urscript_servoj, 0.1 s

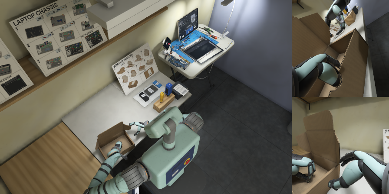R joints 18 41 -47 124 16 -41 93, 389 -25 94, 10 74 -67, 97 8 23, 55, tips 13 6 105, 18 75 105, 4 73 105. L joints 30 53 -59 121 34 -48 46, 379 104 13, 11 -11 -99, -69 71 -15, 0, tips 12 -38 99, 20 -41 104, 3 -37 103. Torso joints 249. Base. Camera -245 435 1597, 43 -40 -81, -68 -74 1
servoj([0.3077, 0.7088, -0.8250, 2.1642, 0.2742, -0.7114, 1.6196]) # right
rq_move(80) # right
set_thumb([0.013, 0.006, 0.105]) # right
set_index([0.018, 0.075, 0.105]) # right
set_middle([0.004, 0.073, 0.105]) # right
servoj([0.5150, 0.9252, -1.0353, 2.1031, 0.5936, -0.8434, 0.8052]) # left
rq_move(255) # left
set_thumb([0.012, -0.038, 0.099]) # left
set_index([0.020, -0.041, 0.104]) # left
set_middle([0.003, -0.037, 0.103]) # left
set_torso([0.249])
set_base([0.000, 0.000, 0.0000])

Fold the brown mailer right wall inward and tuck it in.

servoj([0.2934, 0.6822, -0.8354, 2.1688, 0.2559, -0.7297, 1.6168]) # right
rq_move(84) # right
set_index([0.018, 0.073, 0.105]) # right
set_middle([0.003, 0.072, 0.105]) # right
servoj([0.5123, 0.9159, -1.0449, 2.0798, 0.5878, -0.8328, 0.7957]) # left
rq_move(254) # left
set_thumb([0.008, -0.036, 0.099]) # left
set_index([0.022, -0.049, 0.107]) # left
set_middle([0.003, -0.041, 0.105]) # left
set_base([0.000, 0.000, 0.0001])
